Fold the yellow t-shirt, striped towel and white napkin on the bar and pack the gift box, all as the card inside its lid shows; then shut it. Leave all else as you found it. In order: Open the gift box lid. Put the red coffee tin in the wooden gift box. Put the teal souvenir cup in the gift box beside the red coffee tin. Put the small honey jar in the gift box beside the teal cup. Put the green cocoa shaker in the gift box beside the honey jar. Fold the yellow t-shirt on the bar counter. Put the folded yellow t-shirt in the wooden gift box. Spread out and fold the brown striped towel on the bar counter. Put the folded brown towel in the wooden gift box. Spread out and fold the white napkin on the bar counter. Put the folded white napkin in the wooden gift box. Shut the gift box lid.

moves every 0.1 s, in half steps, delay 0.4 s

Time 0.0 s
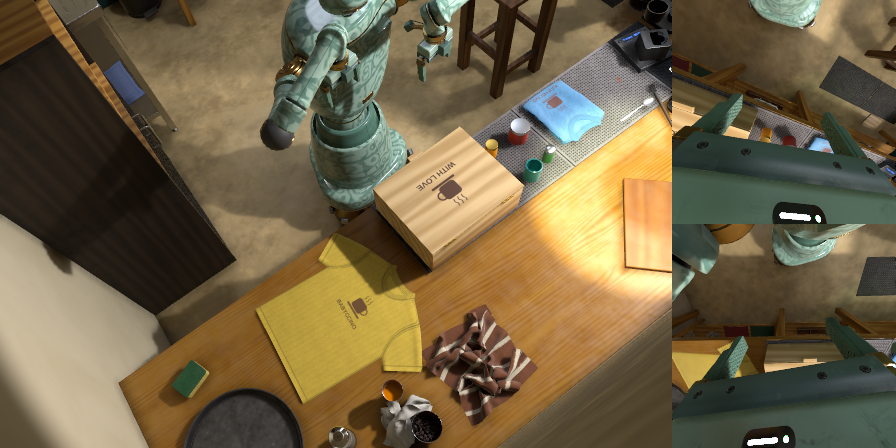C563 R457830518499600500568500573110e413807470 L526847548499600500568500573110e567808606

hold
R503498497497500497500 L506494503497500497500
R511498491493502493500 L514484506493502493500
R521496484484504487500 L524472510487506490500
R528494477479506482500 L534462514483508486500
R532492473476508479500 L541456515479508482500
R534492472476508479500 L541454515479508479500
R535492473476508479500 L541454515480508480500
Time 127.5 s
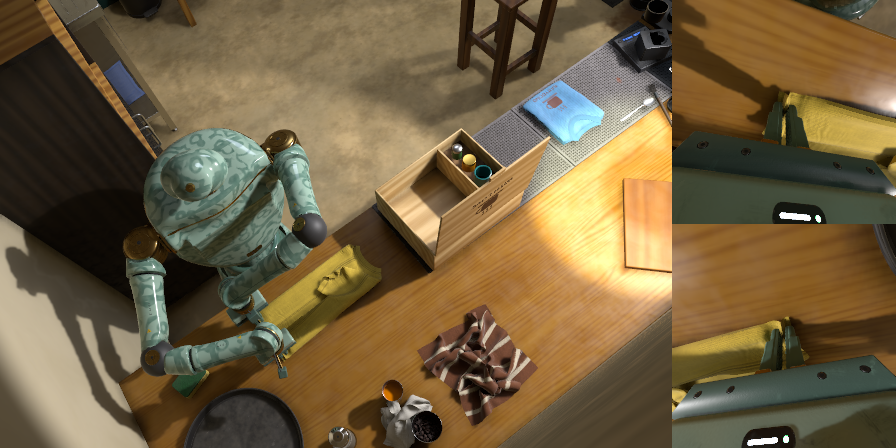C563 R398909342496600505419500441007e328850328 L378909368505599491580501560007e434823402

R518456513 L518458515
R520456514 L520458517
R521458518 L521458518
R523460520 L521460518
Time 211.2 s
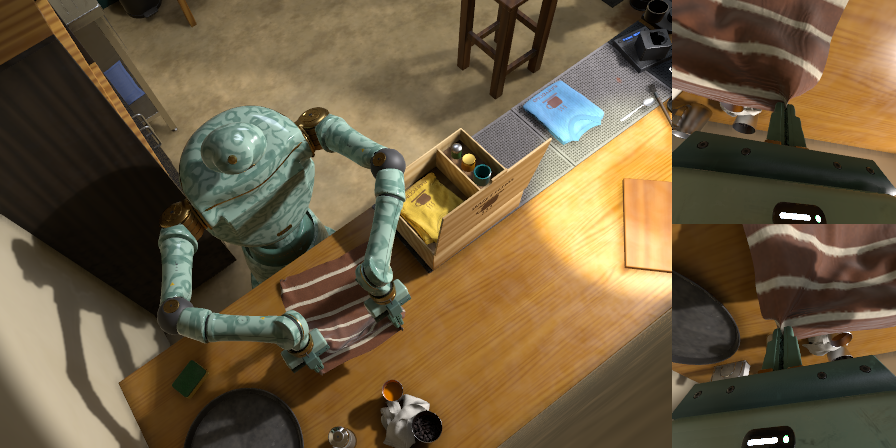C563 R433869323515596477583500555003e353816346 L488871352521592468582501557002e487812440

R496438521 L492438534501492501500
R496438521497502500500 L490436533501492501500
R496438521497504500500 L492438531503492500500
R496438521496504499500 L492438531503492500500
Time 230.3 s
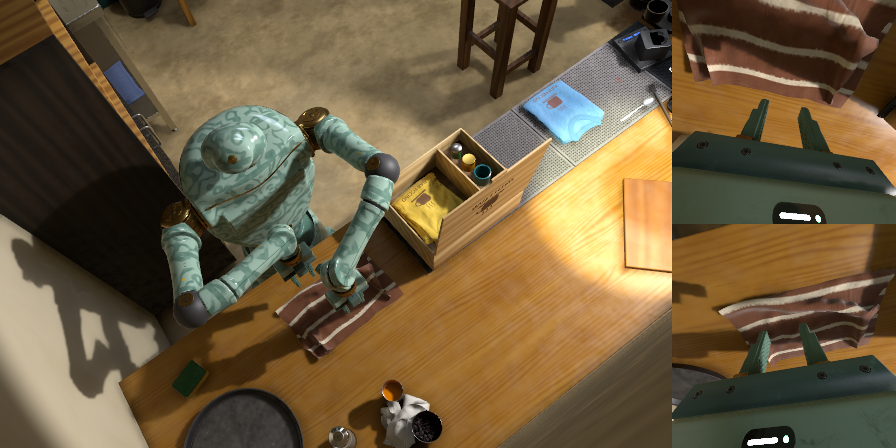C563 R421885391511598485580501560042e363815350 L456885369506600493580499560042e483811437

R504560501 L500560497
R503542500 L500540500
R497522503 L497522503
R499508501500500500497 L500508500
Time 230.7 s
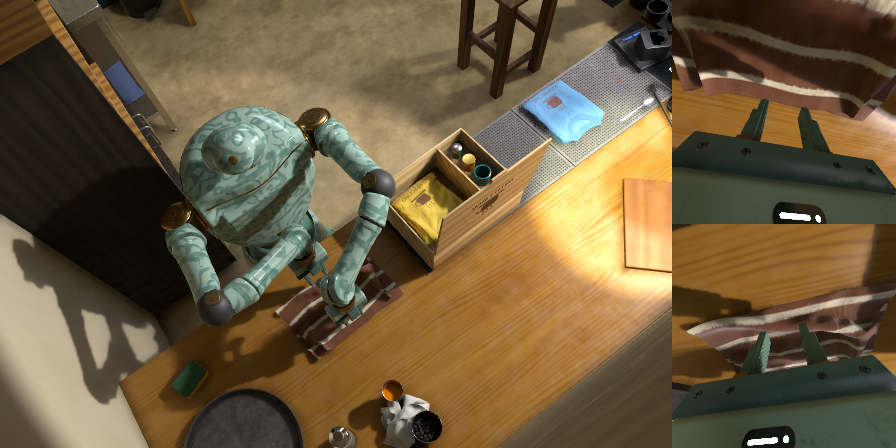C563 R427900396511598483580501560042e375823352 L453900364506600493580499560042e480821430

hold
hold
R499498501
hold
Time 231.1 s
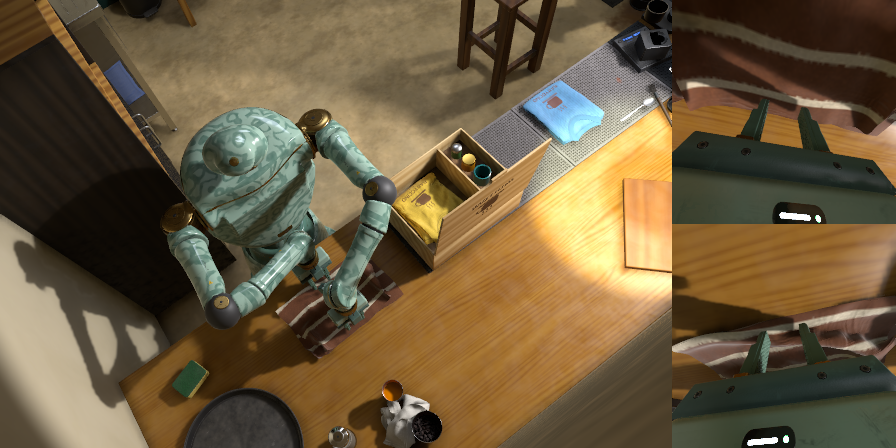C563 R428907396512598483580501560040e377830352 L453907364506600493580500560042e480827429

hold
R500498500500500500503
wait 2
R499500501500500500497
hold
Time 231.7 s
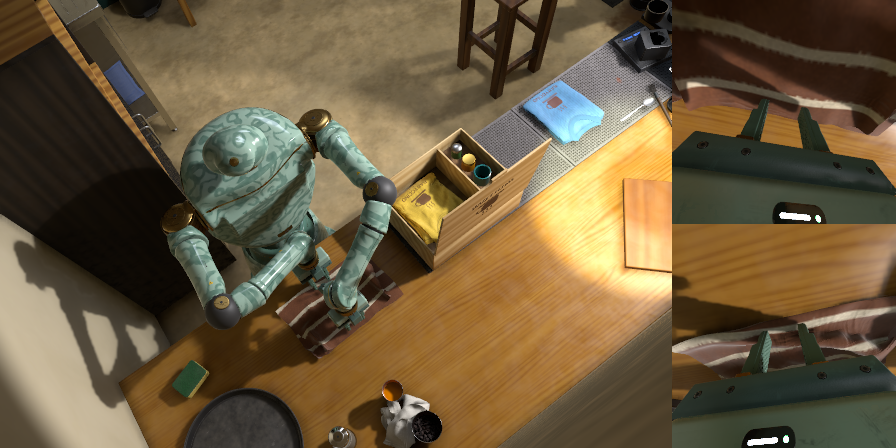C563 R428907396512598483580501560039e377830352 L454908364506600493580500560042e480828429

hold
hold
R499500501
hold
hold
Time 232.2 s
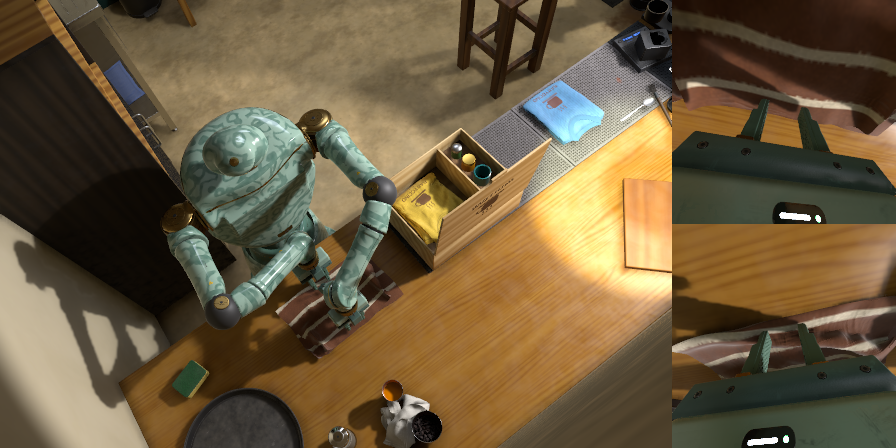C563 R428907396512598483580501560039e377830352 L454907364506600493580500560042e480828429

R499498501499500499503
hold
R500500500500500500497
R500500500
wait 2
L499500501
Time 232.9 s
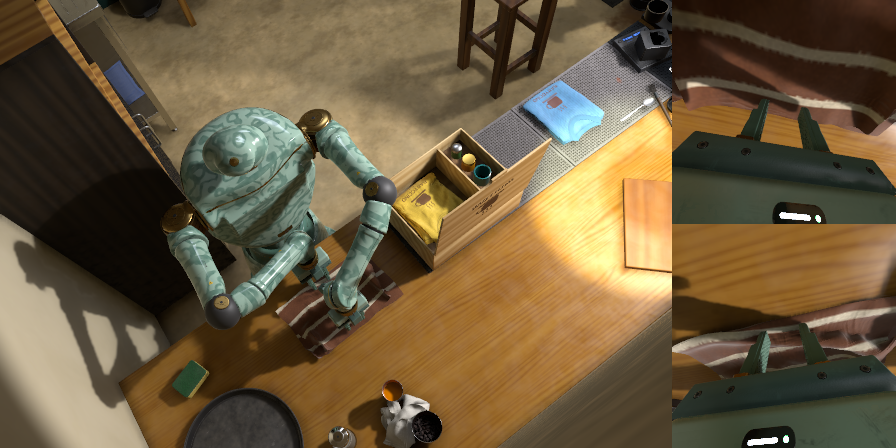C563 R427907396512598483580501560041e377830352 L454907364506600493580500560042e480828429

R500508500 L500508500
R501516499 L500516500
R501516499 L500516500
R501510499 L500510500
R501508499 L500510500500500500497
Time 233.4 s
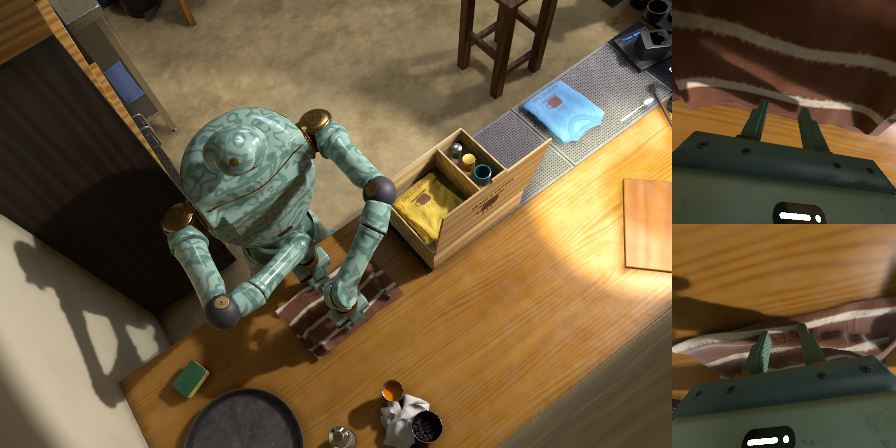C563 R427907396512598483580501560039e377830352 L454908364506600493580500560042e480828429

L500508500500502500508
R501506499
hold
L500506500
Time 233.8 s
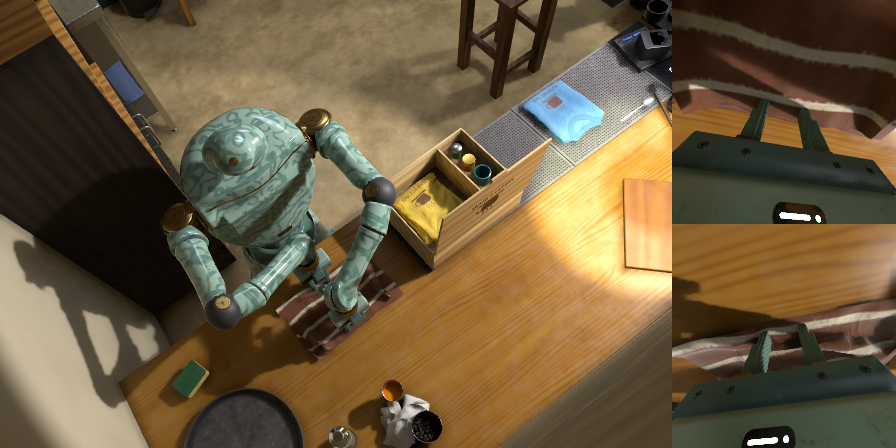C563 R428909396512598483580501560039e377831352 L454909364506600493580500561042e480829429

R500504500
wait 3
R501506499500500500495 L500506500500500500494
hold
hold
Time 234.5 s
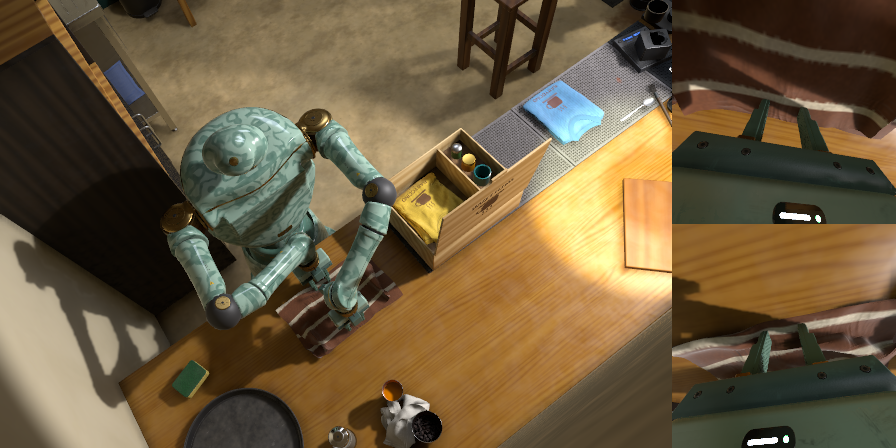C563 R428909396512598483580501560039e377831352 L454909364506600493580500560040e480829429

R500504500
R500506500500500500494 L500506500501500501494
hold
L500506500500500500497
hold
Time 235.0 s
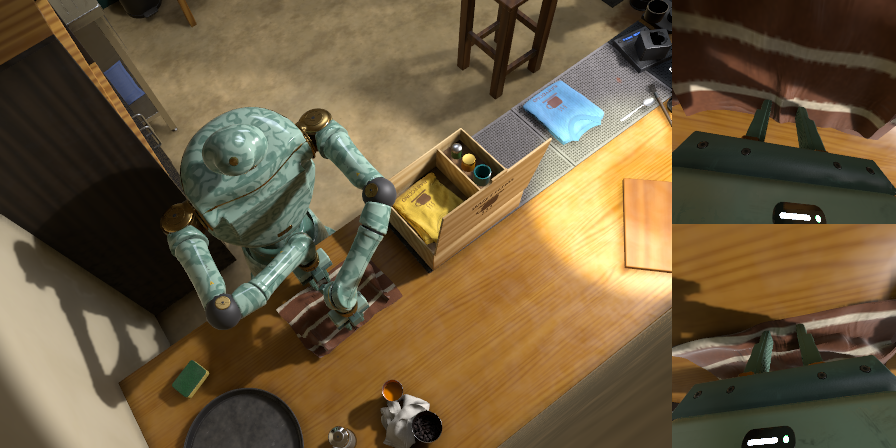C563 R428909396512598483580501560034e377831352 L454909364506600493580500560034e480829429

R500504500500500500493 L500506500500500500495
hold
R501506499
hold
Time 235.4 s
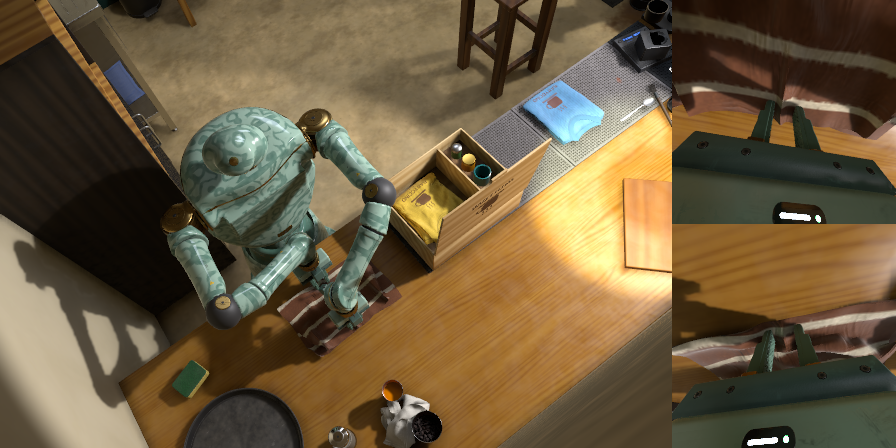C563 R428909396512598483580501560028e377831352 L454909364505600493580500560027e480829429

R500506500500500500494 L501508499500500500494
hold
L501506501
hold
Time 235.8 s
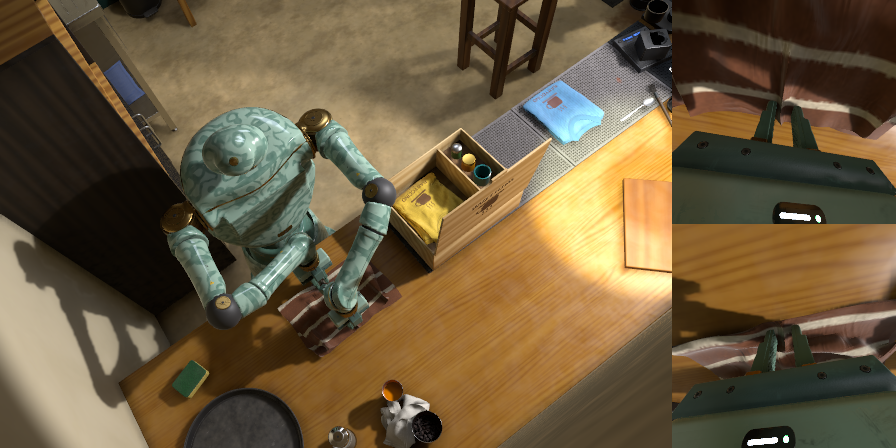C563 R428909396512598483580501560022e377831352 L453909364506600493580500560022e480829429

R500506500500500500492 L501506499500498500492
R500506500500500500492 L501508499500498500492
R500506500500500500495 L501506501500500500495
hold
hold
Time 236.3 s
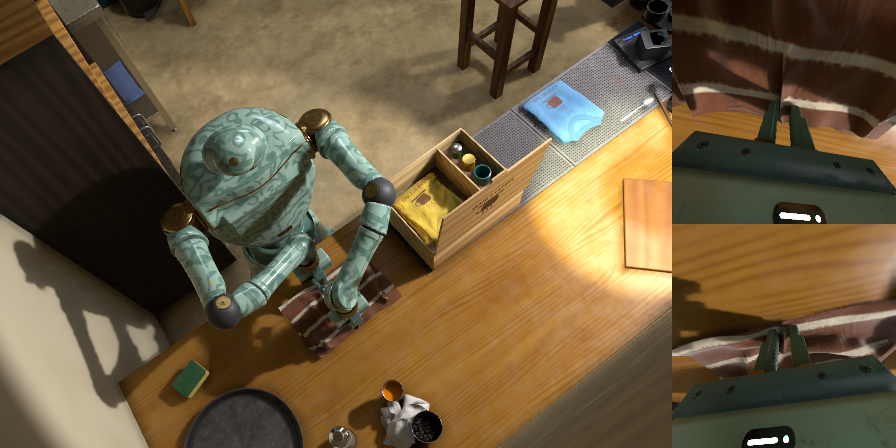C563 R428909396512598483580501560017e377831352 L453909364505600493580500560017e480829429

L503508500
hold
hold
L503506500500500500490
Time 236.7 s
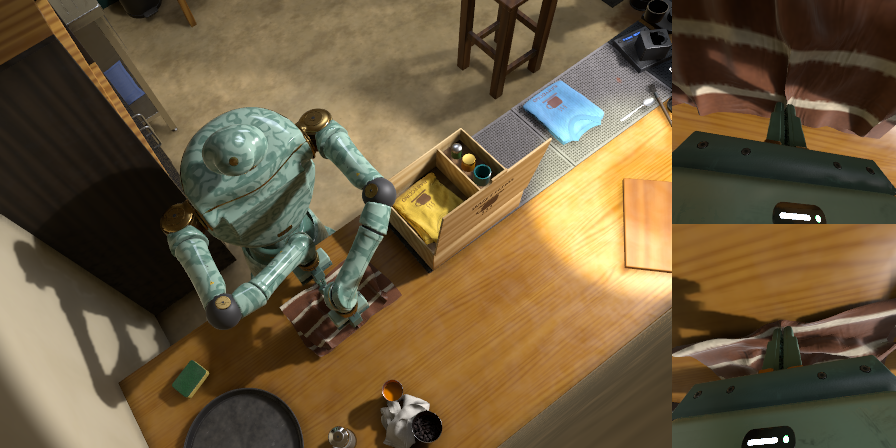C563 R428909396512598483580501560002e378831353 L453910364505600493580500560002e480829429

hold
hold
hold
L503508500
hold
hold
hold
L503506500
hold
hold
L503508500
hold
hold
L503506500
hold
hold
L503508500
hold
hold
hold
L503506500
hold
hold
L503508500
hold
hold
hold
L503506500
hold
hold
L503508500
hold
hold
hold
L503506500
hold
hold
L503508500
hold
hold
hold
L503506500
hold
hold
L503508500
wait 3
L503506500
hold
hold
R500498500 L501498501
R500488500 L501488501
R501474499 L501474499
R500462500501500499500 L500462500
R499466501 L499466501
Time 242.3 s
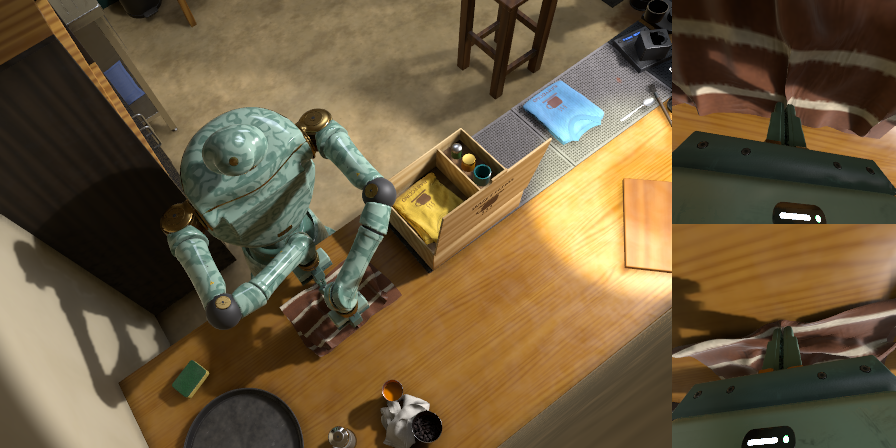C563 R428909396512598483580501560002e378831353 L453910364505600493580500560002e480829429

R499476501 L499476501
R500488500 L499488501
hold
hold
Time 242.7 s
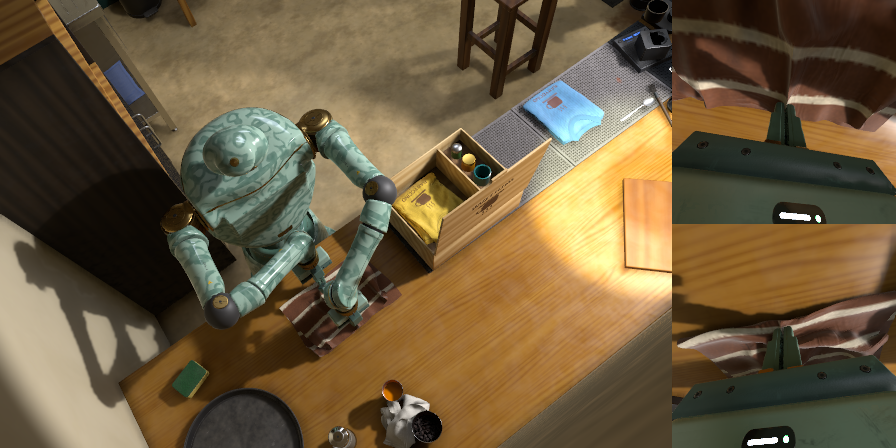C563 R428905396512598483580500560002e376828352 L454905364505600493580500560002e480826429

R499500501
hold
hold
hold
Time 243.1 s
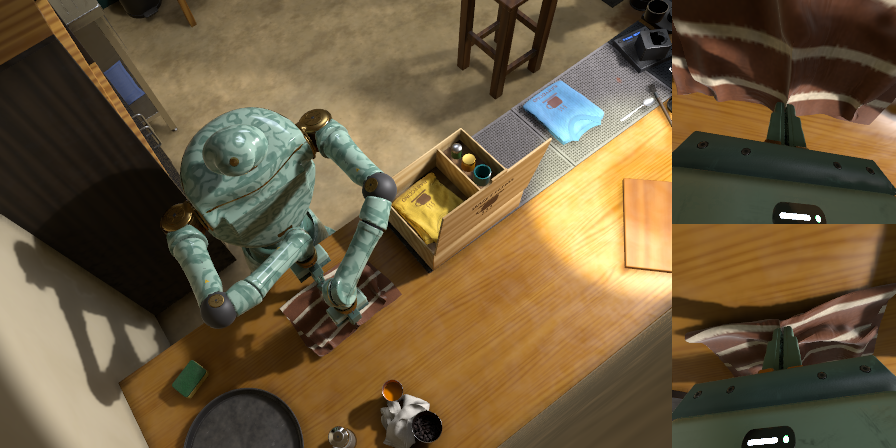C563 R428902396512598483580500560002e376826352 L454902364505600493580500560002e480824430

L499500501
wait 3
R496502504501498501500 L497502503
R494504509 L496504504
R490508513503500503500 L494508509
R487510518504500504500 L493510510501498501500
R486512520506500503500 L492512511
R487514518506500503500 L493514510501500501500
R490518513506500503500 L494518509501500501500
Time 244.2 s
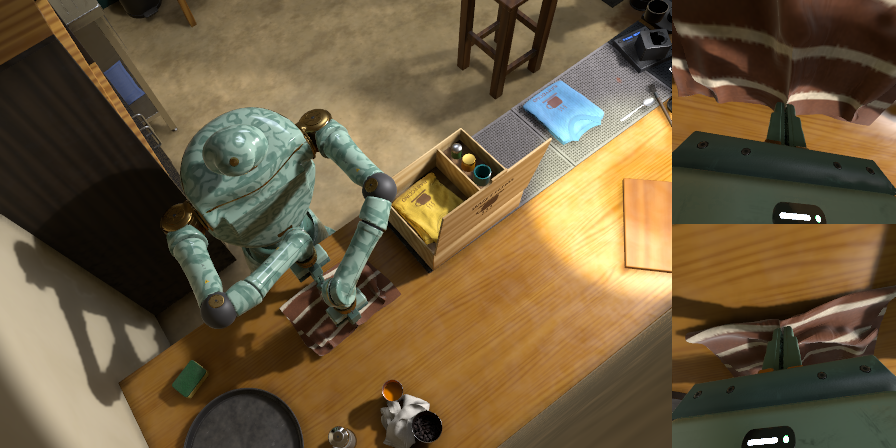C563 R427902397512598484580500560002e376826352 L453902364505600493580500560002e480824430

R493520510504500504500 L497520506503500503500
R494518506503500503500 L497518503
R497514506503500503500 L497514503
hold
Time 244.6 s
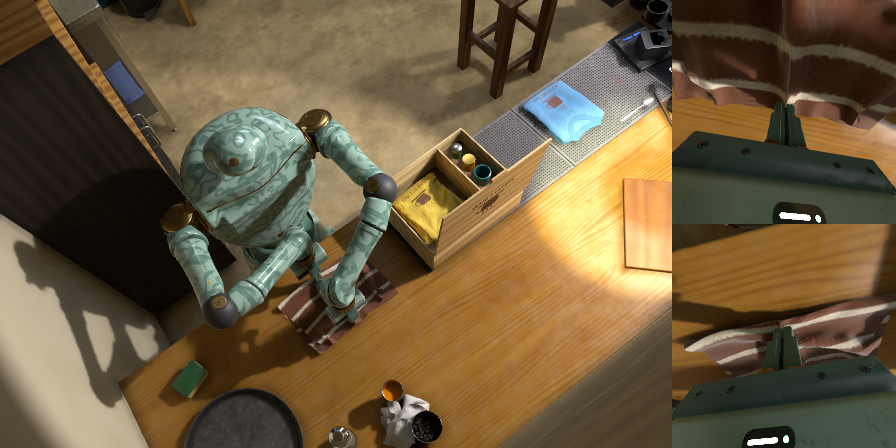C563 R425905400510599488580500560002e376829352 L452905366505600494580500560002e481826430

hold
hold
hold
hold
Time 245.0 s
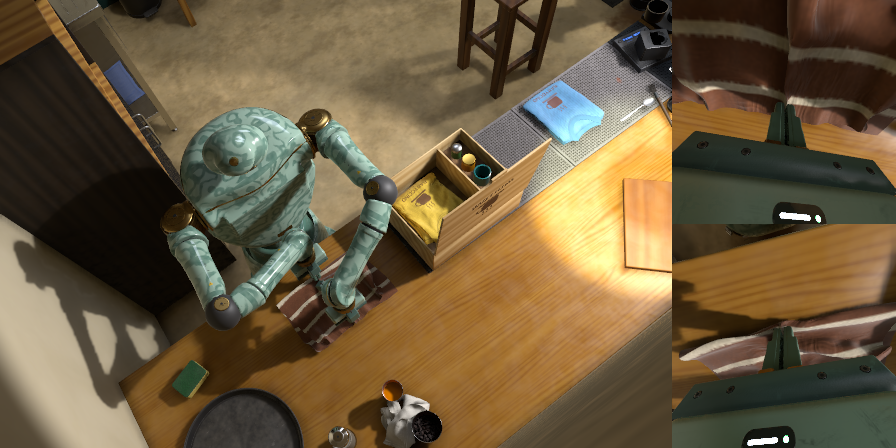C563 R424908402507599490580500560002e377832352 L451908367503600495580500561002e481828429

R500498500500500500520 L500498500500500500520
R500498500500500500540 L499496501500500500540
R500494500 L499494501
R499486501 L499486501
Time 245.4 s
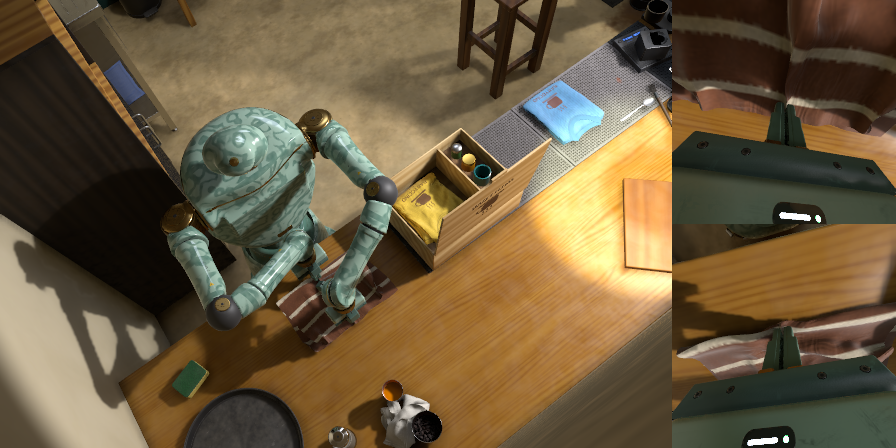C563 R424909402507599490580500560002e377832352 L451909367503600495580500560002e481828429

R499460501 L500460500
R499438501 L499438501
R499450501 L499450501
R499480501 L500480503
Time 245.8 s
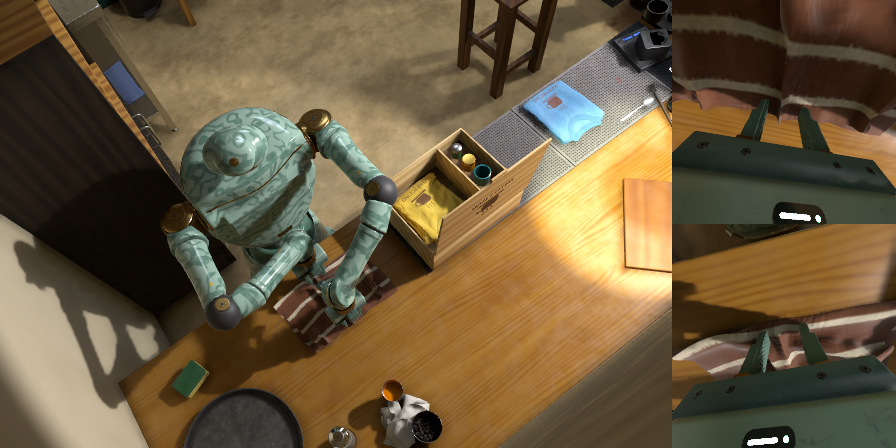C563 R424908401507599491580500560042e377832352 L451908367503600495580500560042e481828429

R500498500500500500500
hold
hold
hold
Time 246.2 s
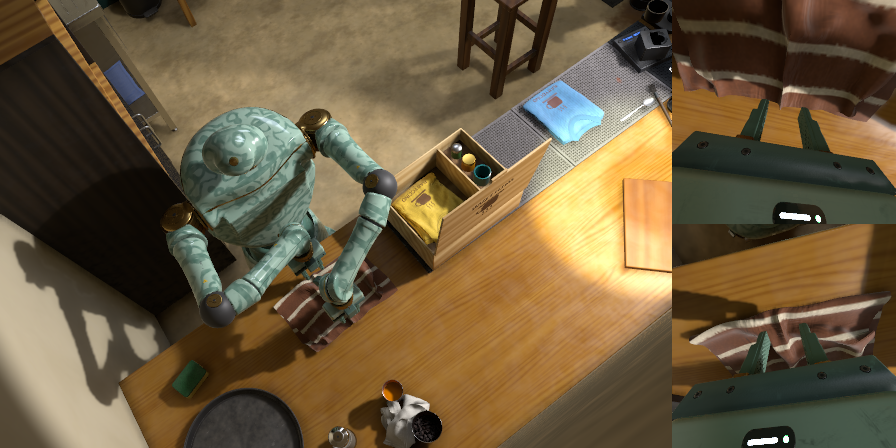C563 R424899402507599490580500560042e375826352 L451899367503600495580500560042e481822431

R499502501 L500500500500486500500
L500500500501468501500
R496504501501500501500 L499500499501450501500
R496504501 L500502497500436503503
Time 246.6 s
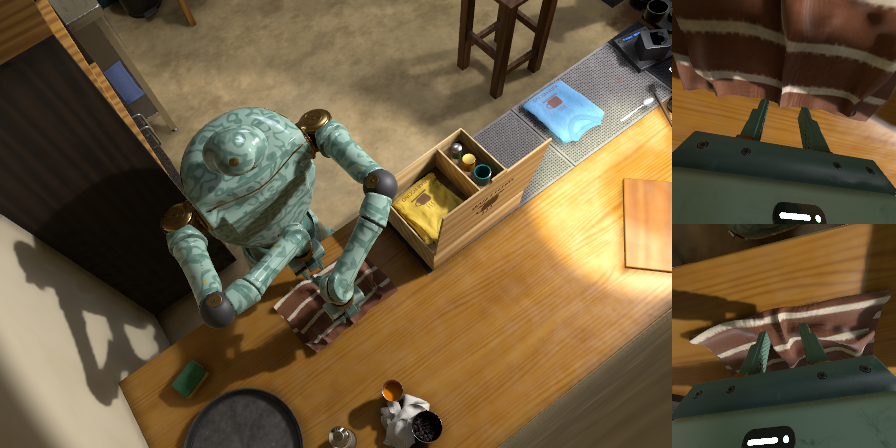C563 R424899402507599490580500560042e375825352 L451899367503600495580500560042e481822431

R497504503501500501500 L500504497500430503500
R499504504 L500502500500428503500
R496504504501500501500 L500500500500428503500
R496506504503500500497 L499502499500428503500
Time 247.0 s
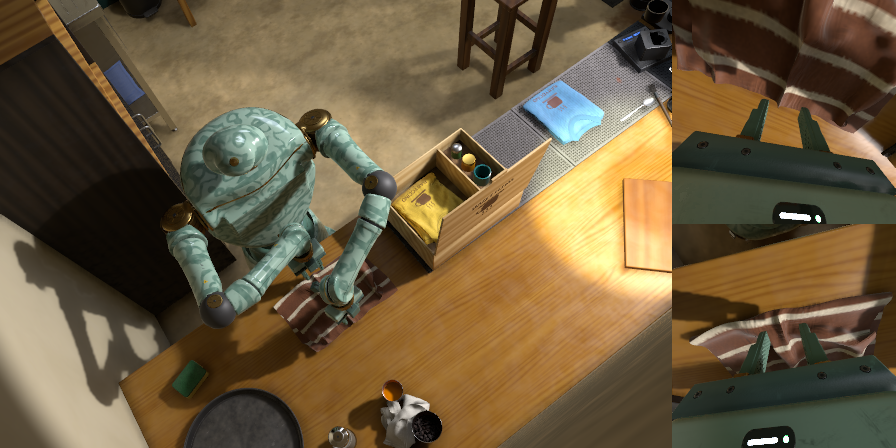C563 R423899402506599491580500560042e375826352 L451899367504600497561500579042e480822430

R496508504504500501500 L500506497500428503500
R497510503 L500510497500428503500
R496512504503500503500 L500514497500428503503
R496516504503500503500 L500518497499430501500
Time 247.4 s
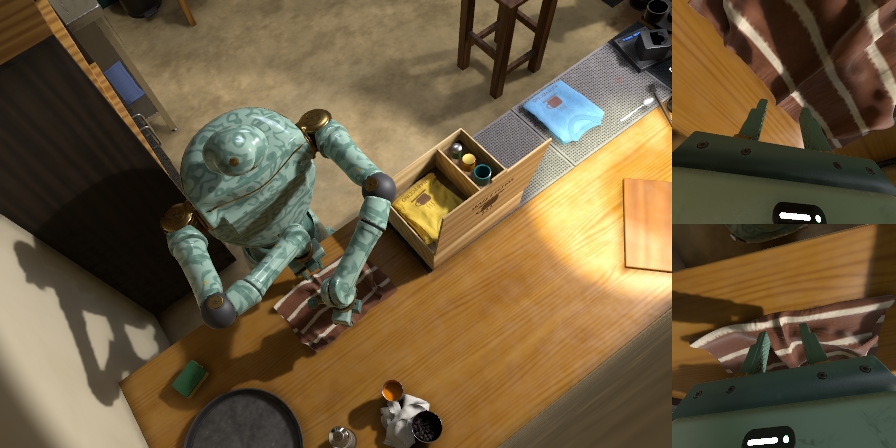C563 R423900402506600492580500560042e375827352 L451900367502600499513500599045e480824430

R496514504503500503500 L501516499499442501500
R497510503 L501512499499460501500
R497504503 L501504499500478500500
L499502501500492500500
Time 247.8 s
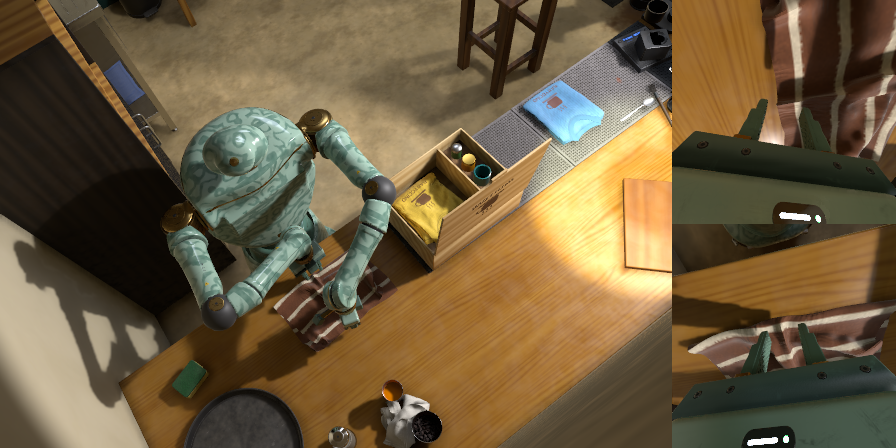C563 R422903403504600494580500560039e375829351 L451902366501600501462500592048e480827429

L499500501
hold
R500502500 L497500500500500500488
R500510500 L489508497503502503500
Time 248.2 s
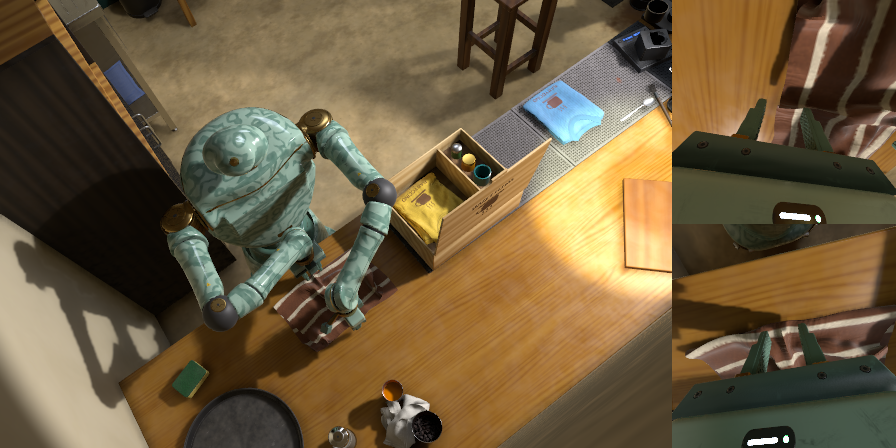C563 R421905403503600495580500560039e375831351 L452905365500600501440500580048e480829428

R499516501503502500500 L482516496506502506500
R499512501 L484514496
L493504499501500501500
hold
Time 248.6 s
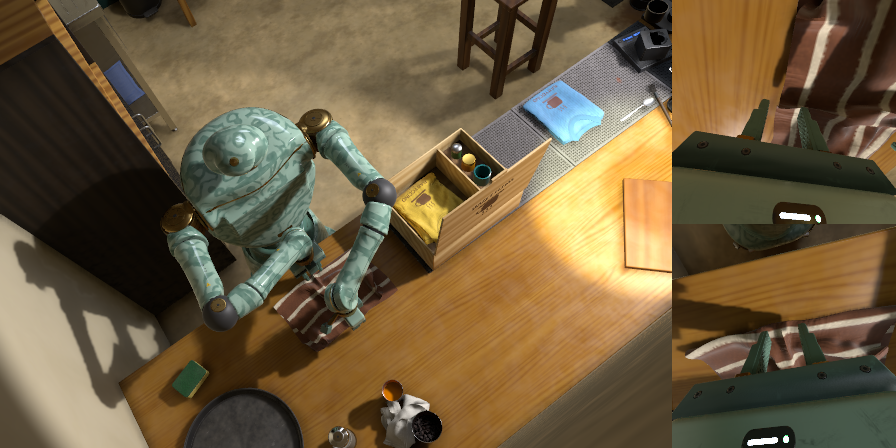C563 R421905403503600495580500560039e375831351 L451905365500600501440500580036e480830428

R500500503
hold
hold
hold
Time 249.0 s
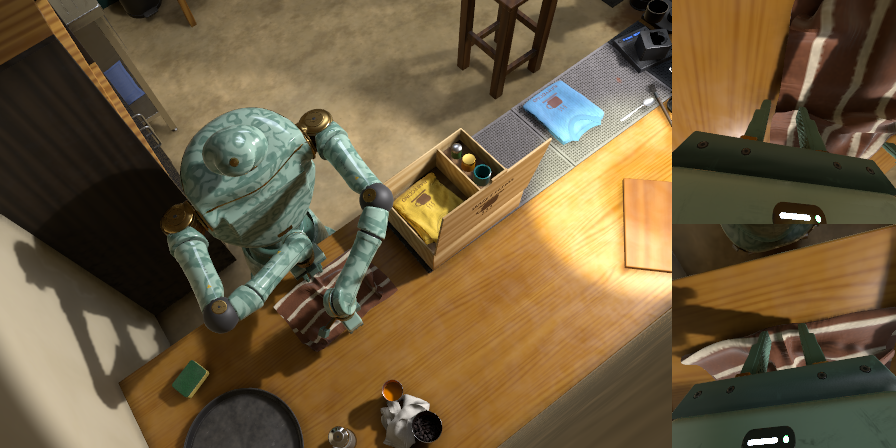C563 R421907403503600497580499560039e375833351 L449907365497600503440496580036e478832427

R500504500 L499504501
R500512500 L499514501
R500516500 L499518501
R500512500 L500514500
R500508500 L500508500
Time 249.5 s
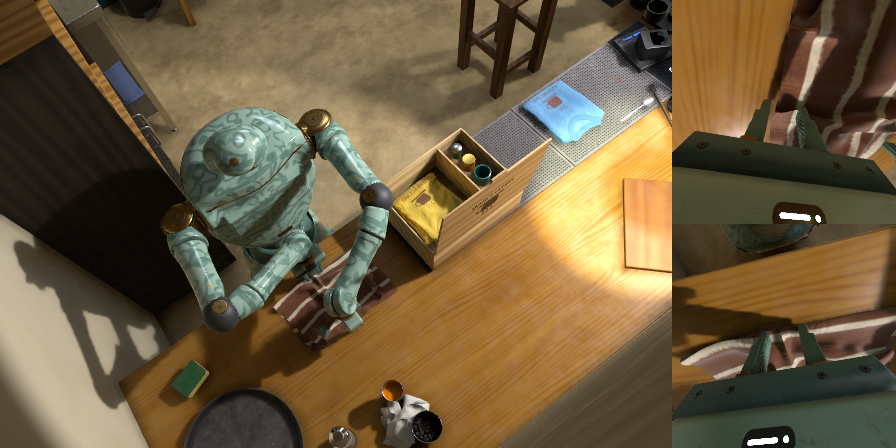C563 R421908403503600497580499560039e375833351 L449907365497600503440496580036e478832427

R500508500
hold
hold
R500506500 L500506500
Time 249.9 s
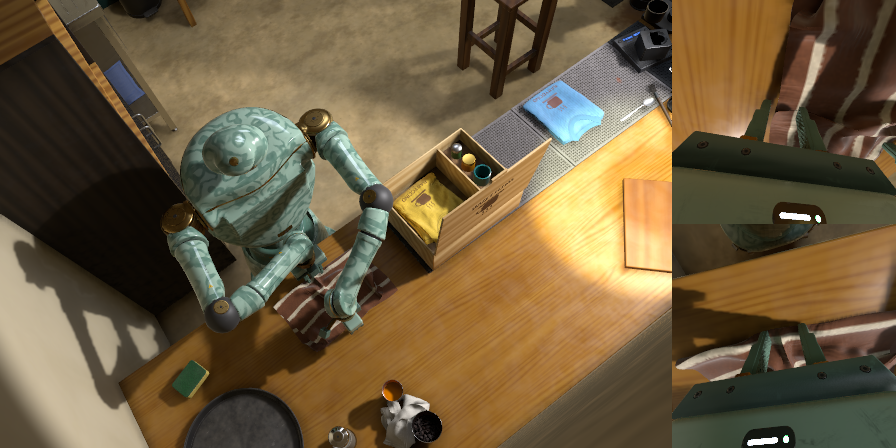C563 R422910403503600496580500560039e376834351 L449910365497600503440496580036e477833426

hold
R499504501
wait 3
R500506500500500500496 L499506501500500500496
L497506503501500501500
R500506500500500500495 L499506504501500501495
R500504500 L499506504
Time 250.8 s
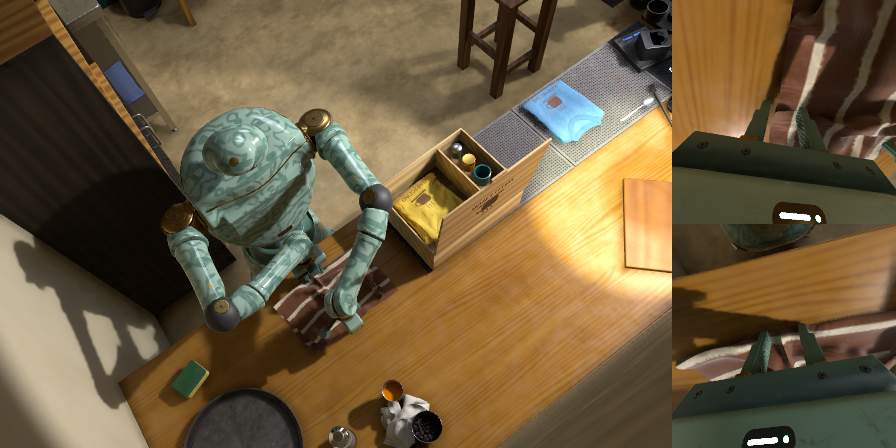C563 R421910403503600496580500560039e376834351 L449910365497600503440496580036e477834426

R500504500501500501494 L497506503500500500496
R500506500 L497506506
R500506500500500500495 L497506506500500500495
L497506506501500501500
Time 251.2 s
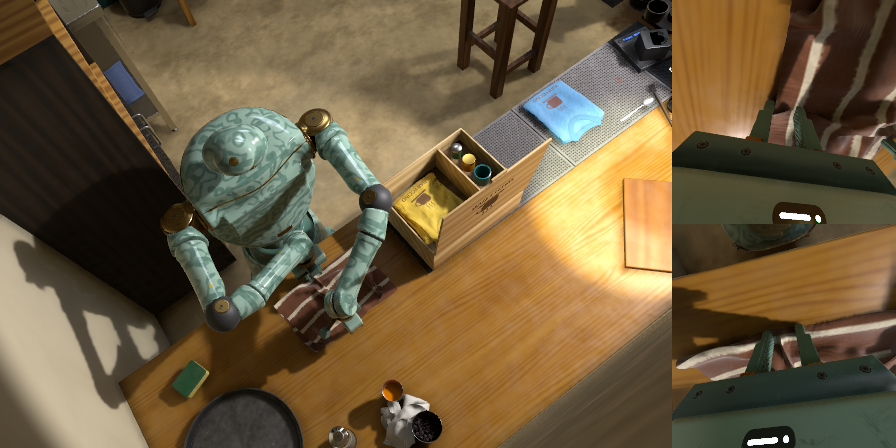C563 R421910403503600495580500560031e376834351 L449910365496600505440494580029e477834426

R500506500500500500495 L497506503501500501495
L497506506
R497504500500500500494 L497506506501500499495
L497506506503500500500
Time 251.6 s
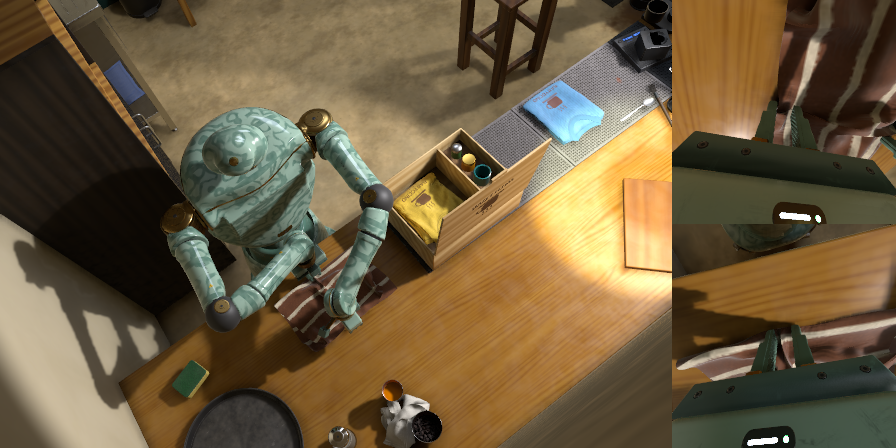C563 R422910403503600496580500560022e376834352 L448910366496600505440494580021e478834427

R499506499501500501494 L496506507501500501493
R499506499501500501494 L494506509501500501493
L496506507501500501495
L496506504501500501495
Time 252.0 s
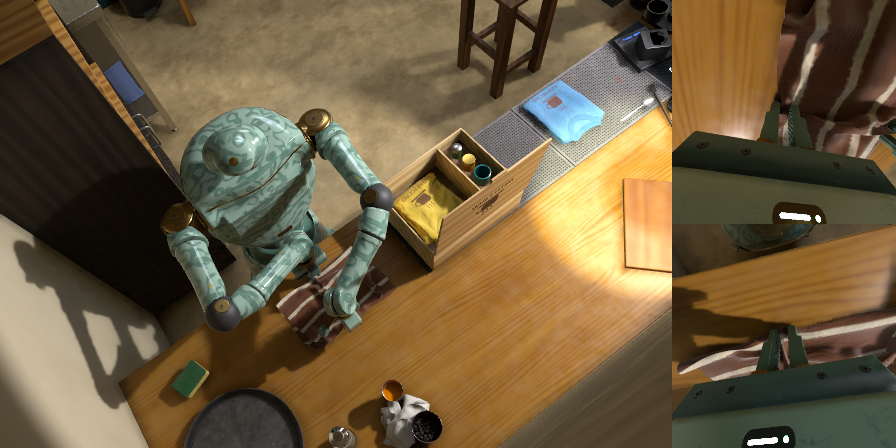C563 R422910403503600496580500560013e376834352 L447910367496600505440493580013e478833427

L497506503501500501495
hold
hold
hold
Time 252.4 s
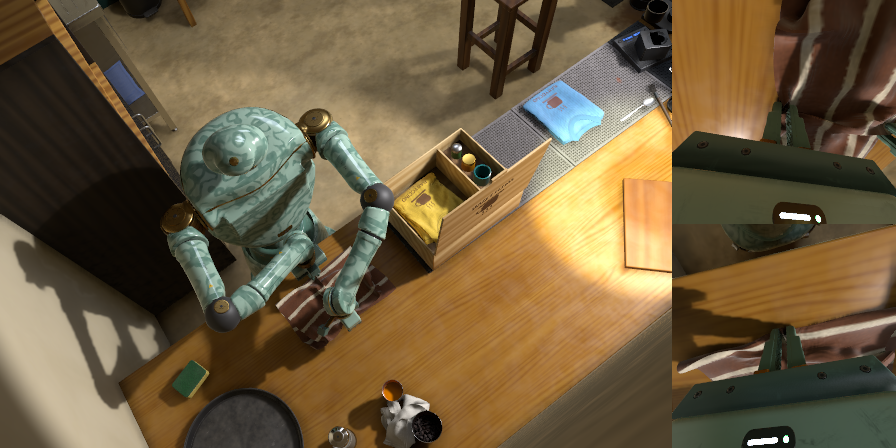C563 R422910403503600496580500560009e376834351 L447910368495600506440492580009e478833427

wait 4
R499498499 L499500501501500499500
R497488500 L497490503500500497500
R497474500497500500500 L497476503497500497500
R497462500497500500495 L499464501496500496500
R499458501499500499500 L499458501496500496500
R497458500499500499500 L497458500
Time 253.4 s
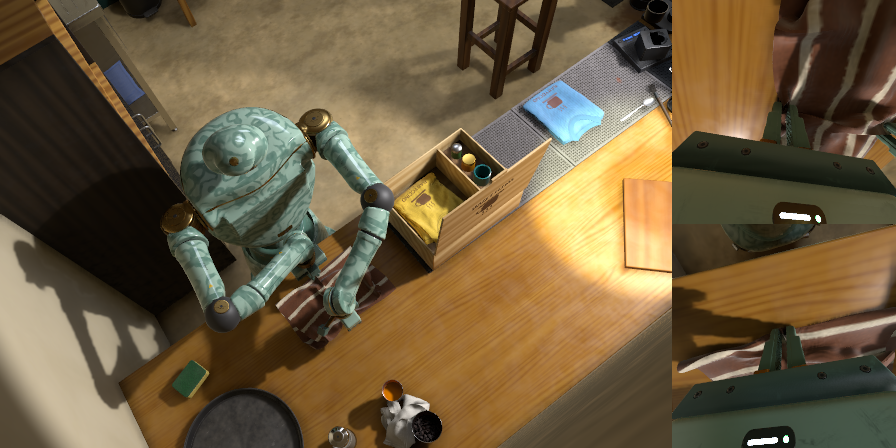C563 R422910403503600496580500560005e376834351 L447909368495600507440491580009e478833427

R497458500 L497458500496500499500
R497458500499500499500 L496458501494500497500
R497458500499500499500 L497458503496500496500
R497460500497500497500 L499460501496500496500
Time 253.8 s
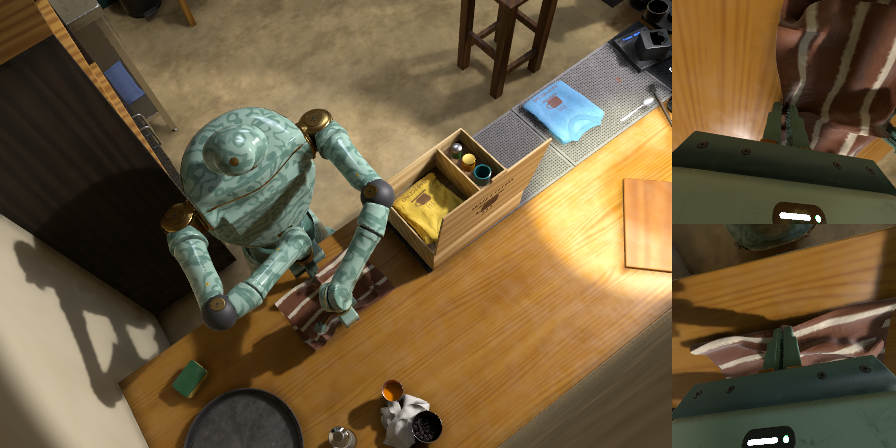C563 R421903403503600495580500560002e375829351 L446903368498600504440495580008e479829428

R497468500 L497466500
R500476500 L499476501497500497500
R500486500 L499488501
L500496500
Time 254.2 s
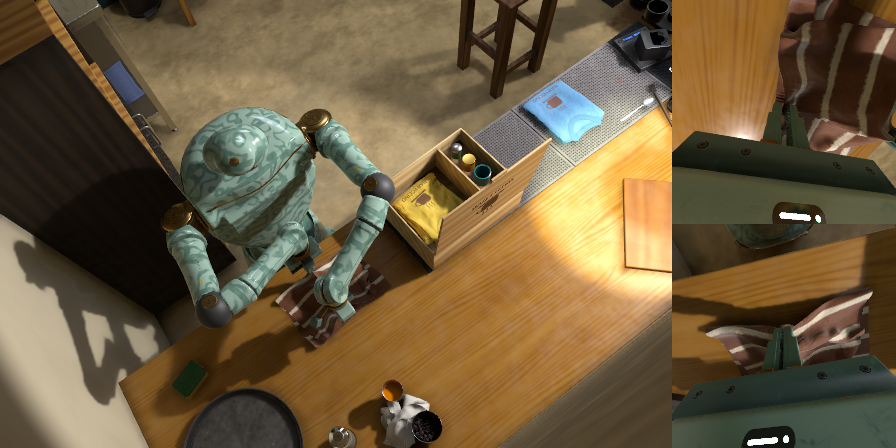C563 R421894403504600494580500560002e373823351 L446895368500600501440499580008e479823429

hold
hold
L499500501
hold
